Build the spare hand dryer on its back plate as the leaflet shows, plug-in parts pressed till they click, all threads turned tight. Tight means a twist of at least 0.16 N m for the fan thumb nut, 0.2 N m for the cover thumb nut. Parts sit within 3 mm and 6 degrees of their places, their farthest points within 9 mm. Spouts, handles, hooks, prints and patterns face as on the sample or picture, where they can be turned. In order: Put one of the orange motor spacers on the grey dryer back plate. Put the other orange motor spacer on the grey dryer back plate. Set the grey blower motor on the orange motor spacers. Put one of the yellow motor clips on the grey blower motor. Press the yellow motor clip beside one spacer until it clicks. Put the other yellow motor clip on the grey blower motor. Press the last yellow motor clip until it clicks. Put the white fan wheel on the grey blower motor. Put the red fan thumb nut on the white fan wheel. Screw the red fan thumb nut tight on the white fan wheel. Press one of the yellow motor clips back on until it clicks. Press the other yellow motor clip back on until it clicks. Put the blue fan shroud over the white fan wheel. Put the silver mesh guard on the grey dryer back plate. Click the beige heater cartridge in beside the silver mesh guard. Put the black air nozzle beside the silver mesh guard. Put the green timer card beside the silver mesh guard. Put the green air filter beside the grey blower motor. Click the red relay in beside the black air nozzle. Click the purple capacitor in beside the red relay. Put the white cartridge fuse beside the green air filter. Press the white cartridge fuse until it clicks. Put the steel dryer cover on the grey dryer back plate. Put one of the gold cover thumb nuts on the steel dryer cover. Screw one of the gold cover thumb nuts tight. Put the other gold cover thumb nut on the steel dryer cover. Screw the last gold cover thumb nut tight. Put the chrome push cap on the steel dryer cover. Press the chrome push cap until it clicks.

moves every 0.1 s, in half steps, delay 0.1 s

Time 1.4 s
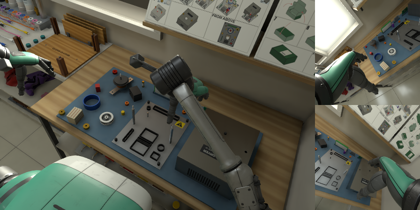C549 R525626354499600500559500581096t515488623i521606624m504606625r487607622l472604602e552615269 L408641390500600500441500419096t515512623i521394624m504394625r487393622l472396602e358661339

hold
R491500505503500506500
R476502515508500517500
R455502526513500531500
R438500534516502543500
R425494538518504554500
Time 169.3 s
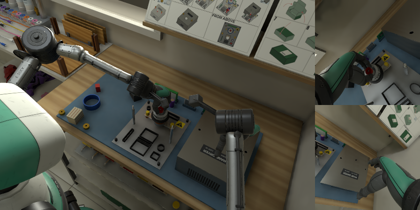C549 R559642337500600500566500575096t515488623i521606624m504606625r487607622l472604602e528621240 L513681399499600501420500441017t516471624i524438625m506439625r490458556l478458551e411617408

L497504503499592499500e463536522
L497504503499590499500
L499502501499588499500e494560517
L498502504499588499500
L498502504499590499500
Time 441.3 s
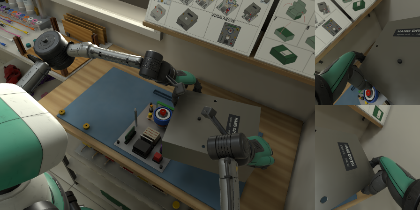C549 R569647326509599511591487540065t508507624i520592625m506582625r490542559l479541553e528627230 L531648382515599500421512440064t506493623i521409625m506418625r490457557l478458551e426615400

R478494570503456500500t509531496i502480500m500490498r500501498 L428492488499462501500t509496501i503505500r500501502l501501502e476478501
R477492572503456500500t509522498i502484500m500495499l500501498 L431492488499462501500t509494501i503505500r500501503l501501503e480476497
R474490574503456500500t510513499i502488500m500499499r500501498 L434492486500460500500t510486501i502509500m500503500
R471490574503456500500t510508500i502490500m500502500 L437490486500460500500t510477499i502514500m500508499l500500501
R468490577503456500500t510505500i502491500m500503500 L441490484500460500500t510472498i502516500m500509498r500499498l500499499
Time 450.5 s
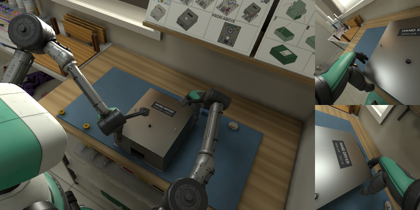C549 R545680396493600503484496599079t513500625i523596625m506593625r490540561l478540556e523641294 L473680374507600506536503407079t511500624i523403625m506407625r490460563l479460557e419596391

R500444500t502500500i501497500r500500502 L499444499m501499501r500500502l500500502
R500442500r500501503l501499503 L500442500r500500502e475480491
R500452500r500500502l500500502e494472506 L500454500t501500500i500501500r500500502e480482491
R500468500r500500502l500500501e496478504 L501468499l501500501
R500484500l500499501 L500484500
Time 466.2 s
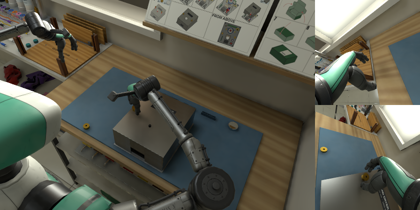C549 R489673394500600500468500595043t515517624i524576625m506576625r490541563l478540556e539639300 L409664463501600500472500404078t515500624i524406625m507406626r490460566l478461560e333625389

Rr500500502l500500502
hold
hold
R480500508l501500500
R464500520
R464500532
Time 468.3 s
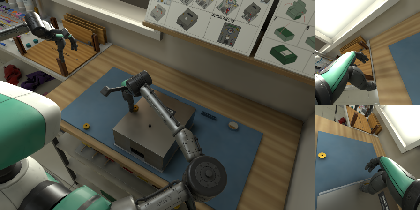C549 R483673401500600500468500595048t519513624i524576625m506576625r490540566l479539559e535639308 L409664462501600500472500404078t515500624i524406625m507406626r490460566l478461560e333625389

R538500519t496508500e501496499
R547502503t492505500
R542502480t490499500
R528502463t491493501
R503502456t494489501
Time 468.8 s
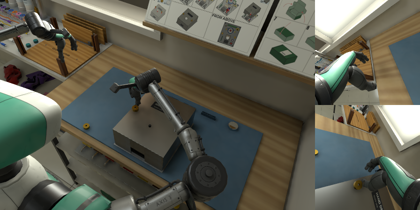C549 R491673401500600500469500595034t513527623i524576625m506576625r490540566l479539559e537639304 L410665463501600500472500404078t515500624i524406625m507406626r490460566l478461560e333625389

R480502464t498488501
R465500484t501492500
R460500502t503496500
R468500522t504500500
R482500533t504503500
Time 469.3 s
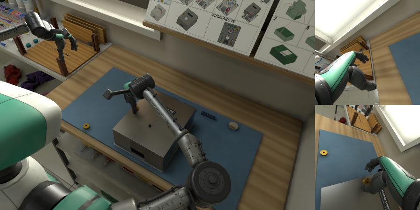C549 R483674398500600500468500595051t513511624i524576625m506576625r490540566l479539559e537639305 L409664463501600500472500404078t514500624i524406625m507406626r490460566l478461560e333625389

R503498538t503507500
R522500535t500509500
R539500521t496510500e502496496
R548502504t491508499
R543502481t488501500
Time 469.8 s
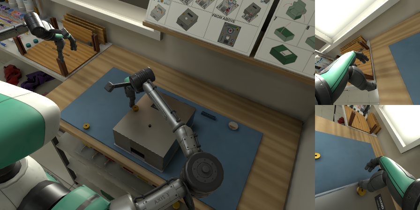C549 R487673404500600500469500595035t522526624i524576625m506576625r490540566l479539559e535638308 L409665463501600500472500404078t514500624i524406625m507406626r490460566l478461560e333625389

R529504464t489495500
R504502458t493490501
R481500463t498489501
R465498481t500492501
R460500502t503495501
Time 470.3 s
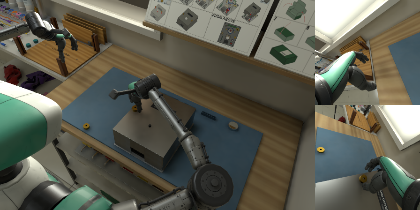C549 R487674396500600500468500595045t509516624i524576625m506576625r490540566l479539559e538639302 L410664462501600500472500404078t515500624i524406625m507406626r490460566l478461560e334625389

R468502522t504498501
R481500532t504501500
R491500525t503506500
Rt501510499
Rt499510499
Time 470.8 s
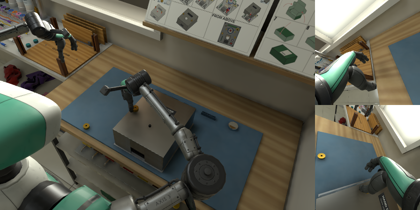C549 R482674401500600500468500595050t517511625i524576625m506576625r490540566l479539559e535639308 L409664463501600500472500404078t515500624i524406625m507406626r490460566l478461560e333625389

Rt498509499
R506498503t498507499
R514500515t497505500
R526500525t496503500
R538502517t496500500
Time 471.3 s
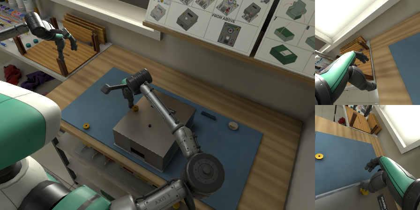C549 R484674403500600500468500595038t518523624i524576625m506576625r490540566l479539559e535639309 L409664463501600500472500404078t514500624i524406625m507406626r490460566l478461560e333625389

R544502500t494497500
R537502478t495494500e515498469
R522500462t496492501
R500498459t499493501
R478500465t501495501
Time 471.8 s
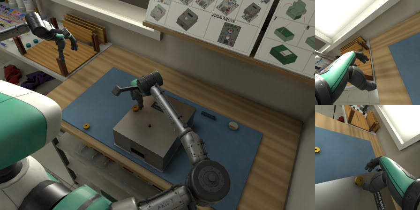C549 R491674398500600500468500595043t512518624i524576625m506576625r490540566l479539559e538639302 L410664463501600500472500404078t515500624i524406625m507406626r490460566l478461560e333625389

R465500484t503498500
R462500503t503500500
R468500522t503502500
R482500533t502504500
R503498538
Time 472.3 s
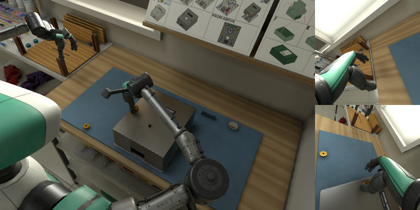C549 R483674399500600500468500595048t517514625i524576625m506576625r490540566l479539559e536639307 L409664462501600500472500404078t515500624i524406625m507406626r490460566l478461560e333625389

R522500535t498506499
R538500519t495506499
R545502501t491503499
R540502478t490498500e516498468
R525504462t492493501
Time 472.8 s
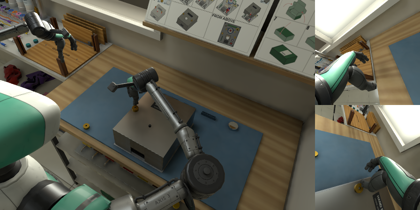C549 R490674403500600500469500595035t515526623i524576625m506576625r490540566l479539559e536639306 L409665463501600500472500404078t514500624i524406625m507406626r490460566l478461560e333625389

R501502458t496490502
R480500464t499491501
R467498482t501494501
R462500500t503499500
R468500522t504501500
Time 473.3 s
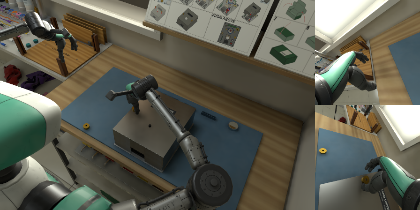C549 R485674396500600500468500595048t511514625i524576625m506576625r490540566l479539559e538639303 L409664462501600500472500404078t515500624i524406625m507406626r490460566l478461560e333625389

R481500535t504504500
R502498540t503507500
R523500536t500508499
R539500521t496508499
R549502503t492504499
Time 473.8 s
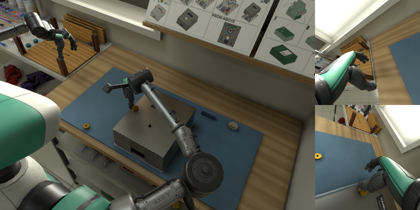C549 R484674404500600500468500595042t523520624i524576625m506576625r490540566l479539559e535639309 L409664463501600500472500404078t514500624i524406625m507406626r490460566l478461560e333625389

R543502479t491499500e516498468
R528502460t492494501
R503498451t495491501
R484494451t498491501
R484494468t502496500
